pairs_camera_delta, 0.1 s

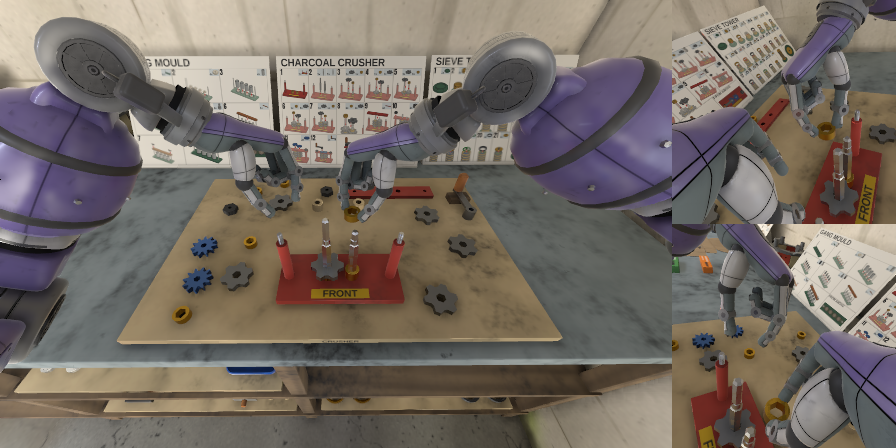R 29 -24 366, -24 84 49, -70 -50 51, 10, tips 15 30 124, 15 65 125, 7 44 63, -10 42 56. L -81 -35 358, 26 83 50, -70 52 -50, 19, tips 15 -23 124, 15 -70 125, 6 -43 74, -10 -40 66. Base. Head 0 45. Camera 406, 0 -71 -71

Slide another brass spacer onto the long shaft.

R: position x=+3 y=+4 z=-21 rotation rx=-0.2 ry=+1.6 rz=+1.6 grip=-10 thumb thumb_x=+1 thumb_y=+10 thumb_z=-2 index index_x=+2 index_y=-11 index_z=-3 middle middle_x=+0 middle_y=+0 middle_z=+0 ring ring_x=+0 ring_y=-1 ring_z=+1 | L: position x=-34 y=+13 z=+39 rotation rx=+0.1 ry=-5.0 rz=-4.7 grip=+2 thumb thumb_x=+0 thumb_y=+2 thumb_z=+0 index index_x=+0 index_y=-2 index_z=+1 middle middle_x=+0 middle_y=+0 middle_z=+0 ring ring_x=+0 ring_y=+0 ring_z=+0 | base forward=+0 left=+0 turn_left=+0.0
